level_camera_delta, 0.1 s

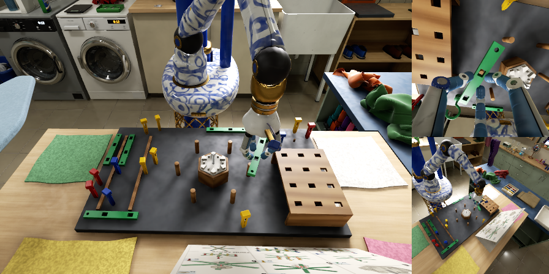R 130 474 439, 0 100 -1, -92 1 39, 23, tips 0 -23 147, 15 9 146, -16 10 146. Base. Camera 614, -1 69 73, 100 1 0

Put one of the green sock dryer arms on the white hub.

R467473520501480501485t500506498i498496499m502497498 B500500500
